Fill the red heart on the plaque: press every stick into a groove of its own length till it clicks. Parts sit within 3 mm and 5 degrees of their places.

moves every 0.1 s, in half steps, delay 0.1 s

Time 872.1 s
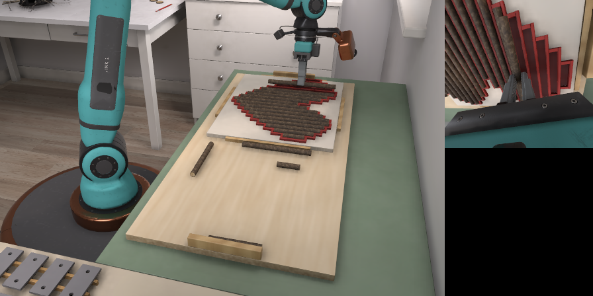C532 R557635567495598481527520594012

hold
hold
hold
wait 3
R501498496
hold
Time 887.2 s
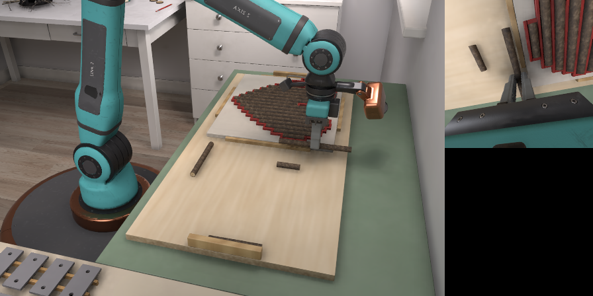C532 R553637483500600499528501596012

R510472628493500502500
R510484643491500502500
R509492651491500502500
R509496653491500502500
R511498653493500502500
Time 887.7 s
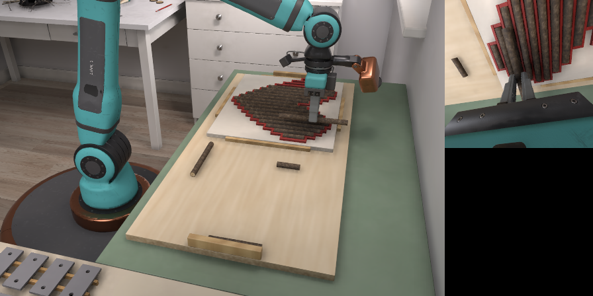C532 R555631509499600493528507596012

R511498653493500502500
R511498653493500504500
R511498653493500504500
R509498653493500504500
R509498653493500502500
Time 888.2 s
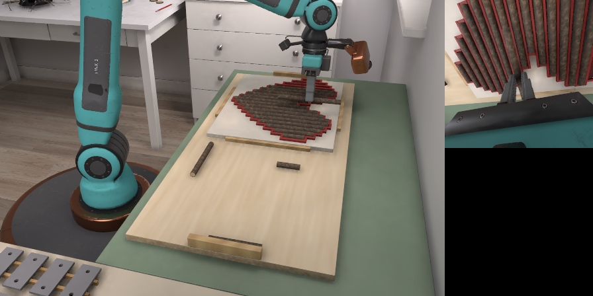C532 R558631538496599487528513595012

R509500651493500502500
R510506641493500502500
R508514626493500502500
R506518600
R503520574496500501500
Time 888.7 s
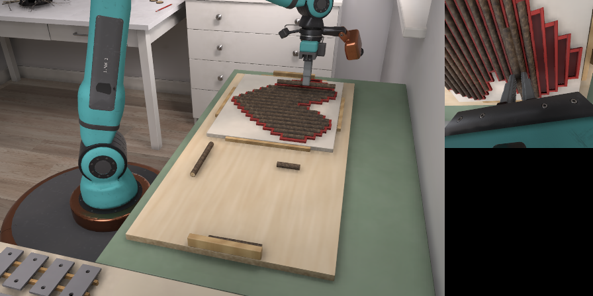C532 R560632565495598482528519594012

R501518544
R501514523
R500510508
hold
hold
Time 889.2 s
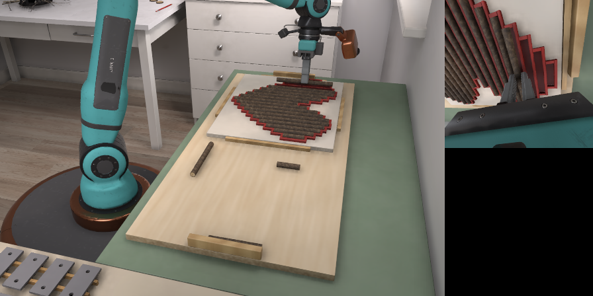C532 R561636573494598480528520594012

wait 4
R499498498
hold
hold
R499506498
R499512498
R499516498
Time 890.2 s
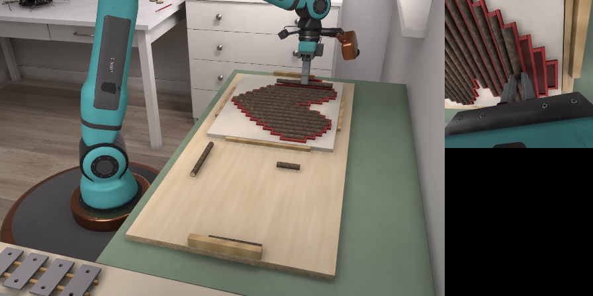C532 R561637573494598481528520594012

R499512498
R499506498
R499502498500500500510
R499500498500500500506
R498498499
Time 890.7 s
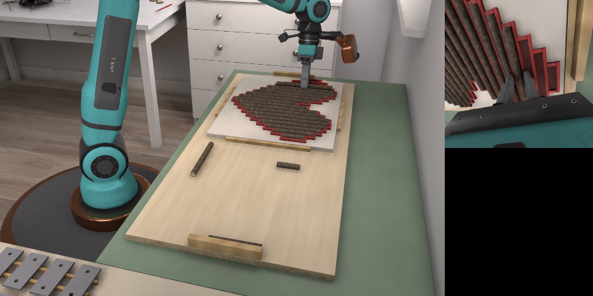C532 R561639573494598481528520594021

R499486502
R499474504
R501470504
R499476502
hold
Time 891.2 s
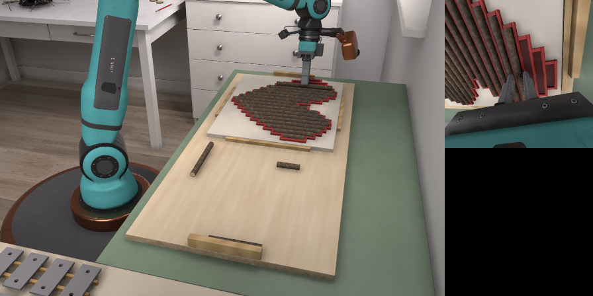C532 R561636573494598481528520594018

R498496499500500500482
R499504498
R497510497
R497520495
R496526493
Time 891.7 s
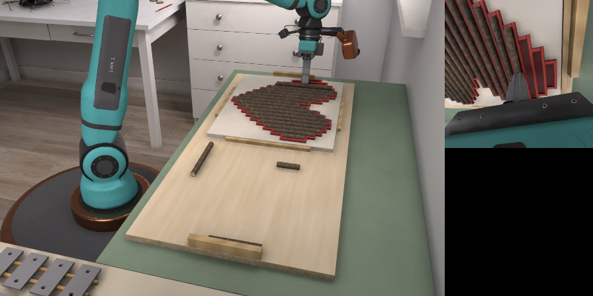C532 R561637573494598480528520594000

R496526493
R496526493
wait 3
R497514495
R497506495
R496494493500502500500
R493480488500504500522
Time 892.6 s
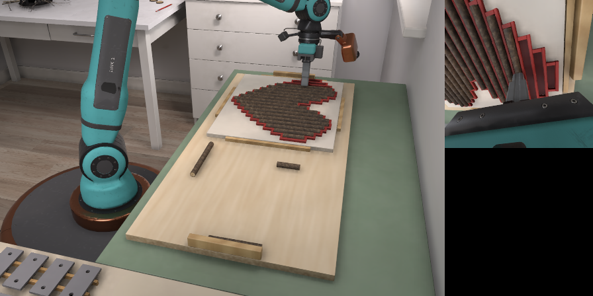C532 R561638573494598481528520594000

R480468475501510498500
R466460459501518498500
R447464438501528496500
R433476417502538494500
R420486399504546495500
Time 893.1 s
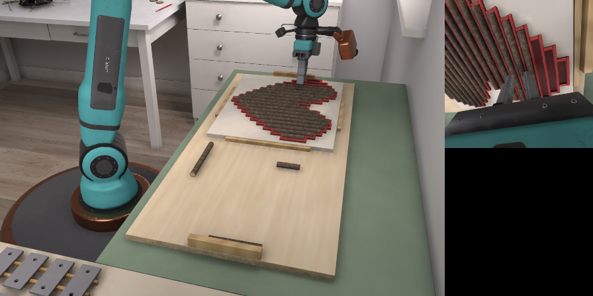C532 R556633566494598482537519591022

R410494390504552493500
R403496384504554493500
R402498381502556492500
R402498381502556492500
R402498381502556494500
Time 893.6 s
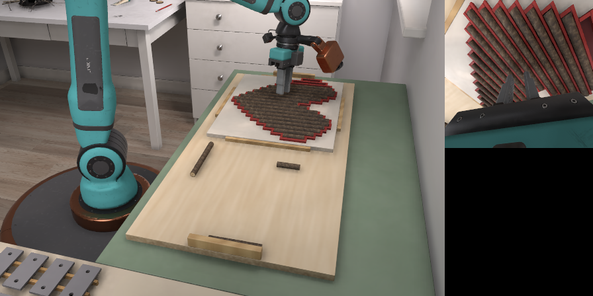C532 R537632543493599488570513570022

R402498381504556495500
R402498381504556495500
R404498382502556492500
R404498382502556492500
R404498382502554494500
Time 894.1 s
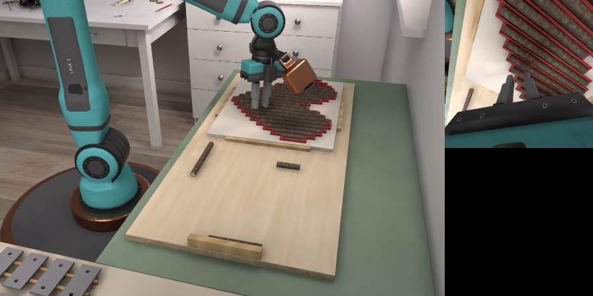C532 R520632523494600493590509544022

R404498382502554494500
R404498382502556494500
R404498382502556494500
R404500380502556494500
R404502382502554494500
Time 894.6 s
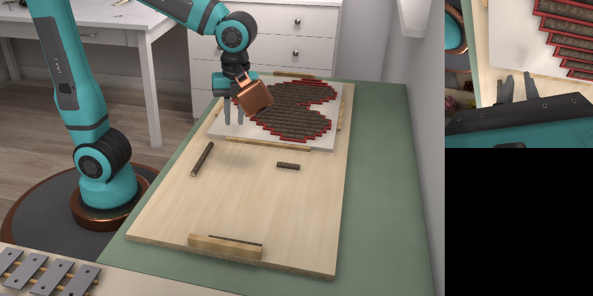C532 R500632498497600498600504505022

R410508388502552494500
R419514401502546494500
R437518419501538496500
R453520440501528498500
R472518462
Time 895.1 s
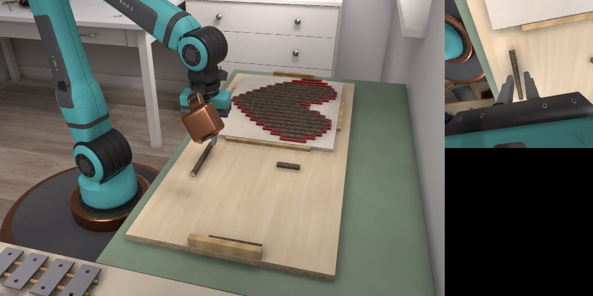C532 R486635480500600501597500475022

R485516481498508499500
R492510491
hold
R498502499
hold
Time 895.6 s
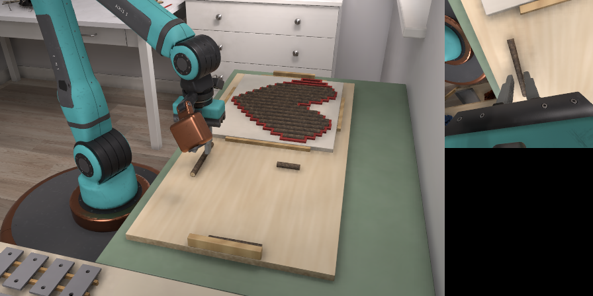C532 R484637477500600500596500471022

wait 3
R499498502
hold
hold
R499508504
R499516504
R499524504
R499526502
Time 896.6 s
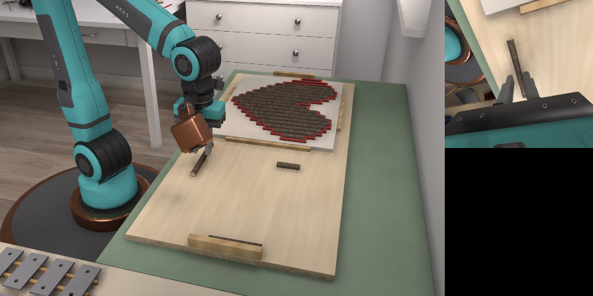C532 R484639478500600500596500472022

R499520502
R499514502
R499508502
hold
hold
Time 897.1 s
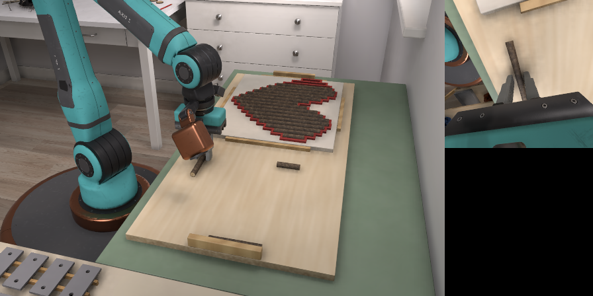C532 R484643478500600500596500472022

hold
R498498499500498500478
hold
hold
hold
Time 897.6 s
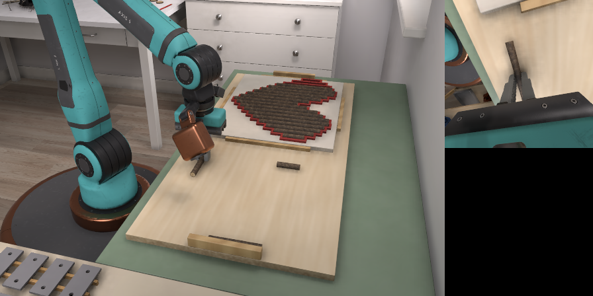C532 R484643478500600500596500472012

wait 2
R498488501
R499478502
R503462509500498500500
R513450519500492500500
R528444540499484502500
R543446559499474504500
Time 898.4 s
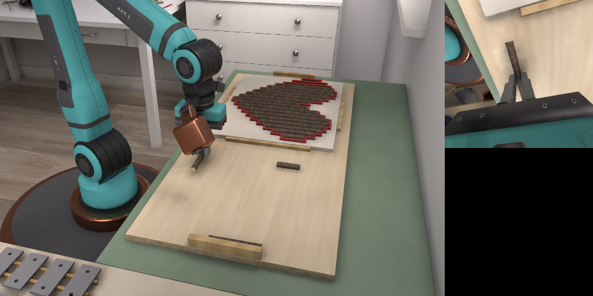C532 R485638479500600500597500474012

R561458583498464506500
R577470600496456505500
R585484613498450506500
R590492619498448506500
R591498621498446506500
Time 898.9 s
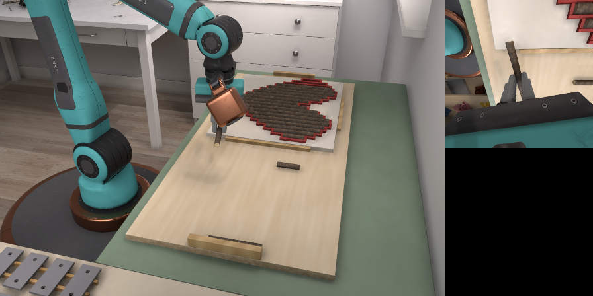C532 R498631496496600497600504499012

R591498621498446506500
R593498622498446506500
R591500621498446506500
R593500622498446506500
R591500621498446506500
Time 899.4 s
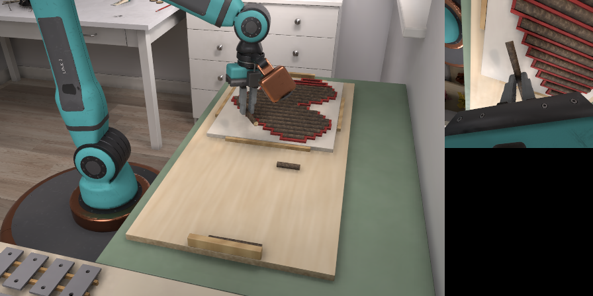C532 R516631518493599492594509534012

R593498622498448506500
R593498622498448506500
R593500622498448506500
R594500620498446506500
R594500620498446506500
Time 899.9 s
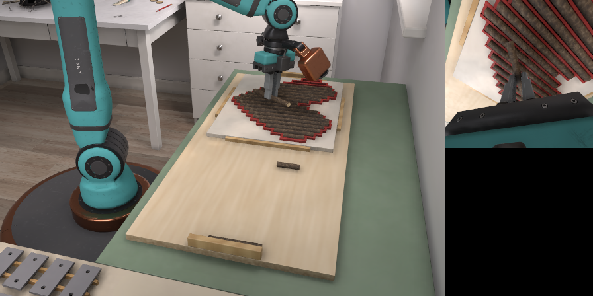C532 R534631541492599488576514564012

R594500620498446506500
R594502620498446506500
R594504620498448506500
R588508612498450506500
R579514601498456506500
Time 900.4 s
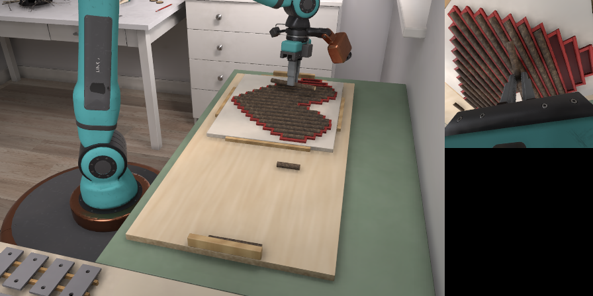C532 R552631564493598483548518586012

R562518579499464504500
R546520557499474504500
R527518535499484502500
R514516517
R505510506
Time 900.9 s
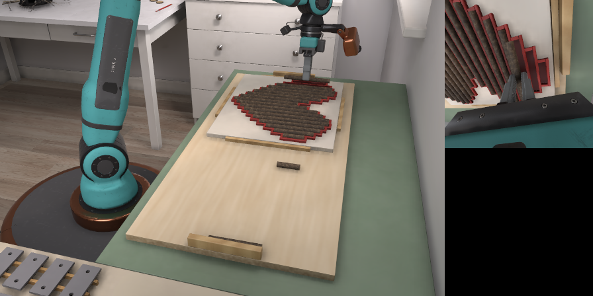C532 R563635577494598481529520594012

hold
hold
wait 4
R497498497
hold
hold
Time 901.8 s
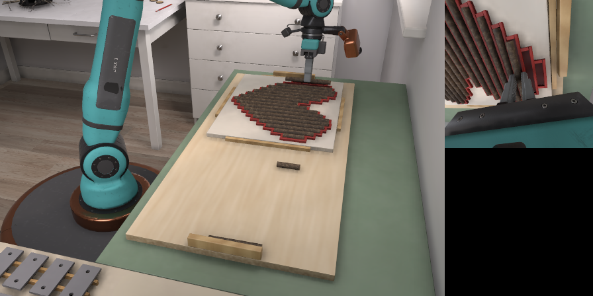C532 R563636578494598481528520594012

hold
hold
R499504498
R496512499
R496514499
R496514499
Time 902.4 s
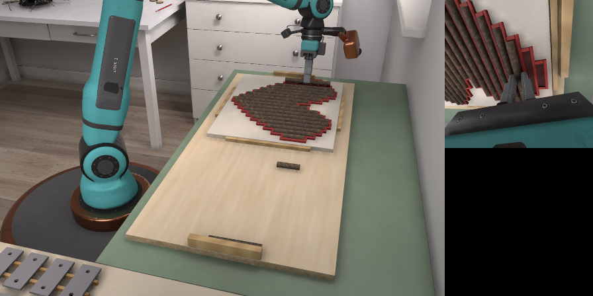C532 R563638577494598481528520594012

hold
R499502498500500500510
R499500498500500500506
hold
hold
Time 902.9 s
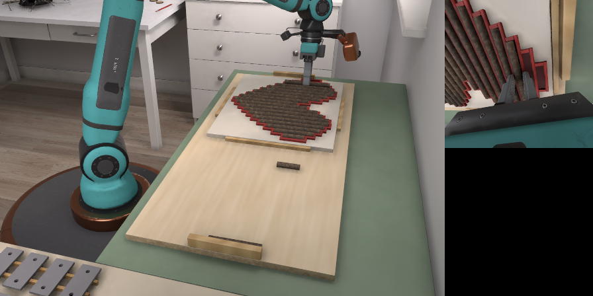C532 R563639577494598481528520594018

R498496499
R499486502
R501474504
R501470504
R499476502
hold
R498494499500500500482
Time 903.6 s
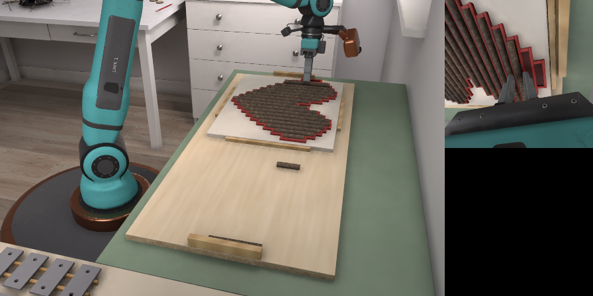C532 R563635578494598481528520594018

R499502498
R497510497
R497520495
R496526493
R498526493
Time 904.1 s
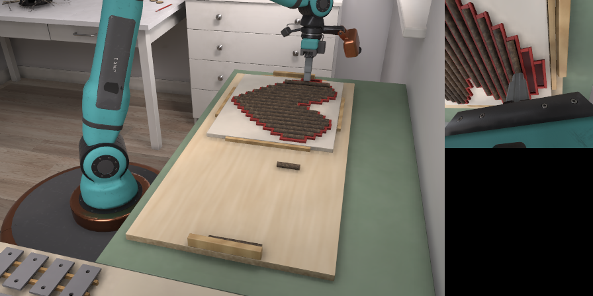C532 R563637578494598481528520594000

R498524493
R498520493
R498520493500500500500
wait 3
R497514495
R498506493
R497492491
R494478486500502500540
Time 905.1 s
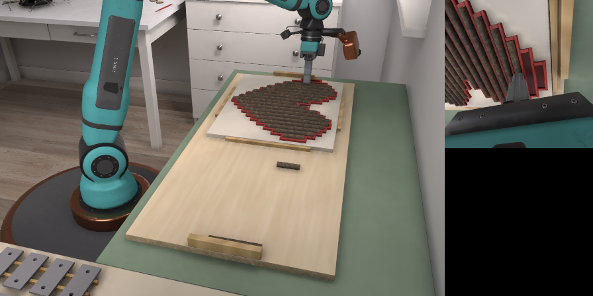C532 R563638578494598481528520594000

R488468469501506498540
R481460453501512498540
R471466422501520496540
R462476397501526496540
R454488374501532496540
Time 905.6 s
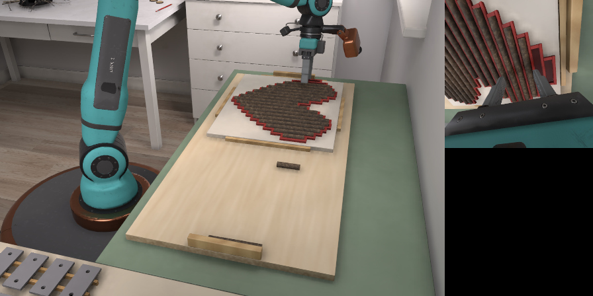C532 R560633570494598482534519592079

R449492362501536496522
R447496355501538496500
R446496352502538494500
R446498352502538494500
R446498350502538494500
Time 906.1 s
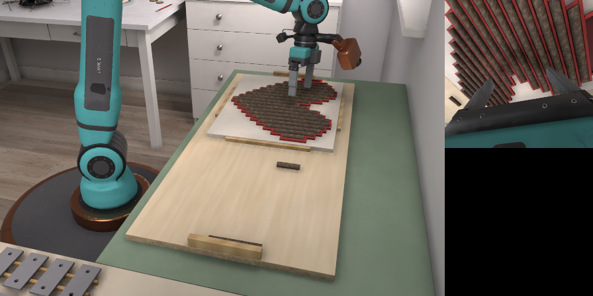C532 R551632543493599485556516582110

R446498350501538496500
R446498350501538496500
R445498350501538496500
R446498352502538494500
R446498352502538494500
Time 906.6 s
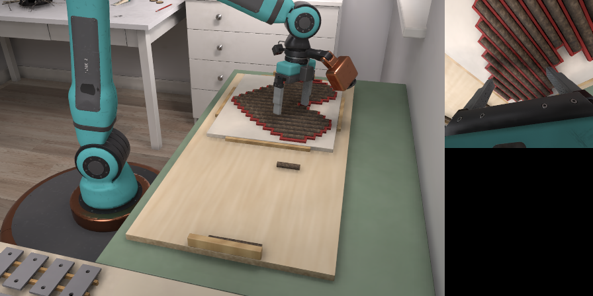C532 R541632515493599489575513565110

R446496352502538494500
R446496350501538496500
R446498350501538496500
R446498350501538496500
R446498350501538496500
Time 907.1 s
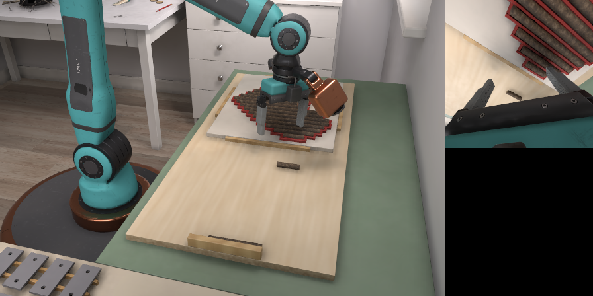C532 R531632487494600493589509544110

R446498350501538496500
R446498350501538496500
R446498350501538496500
R446498350501538496500
R446498350501538496500
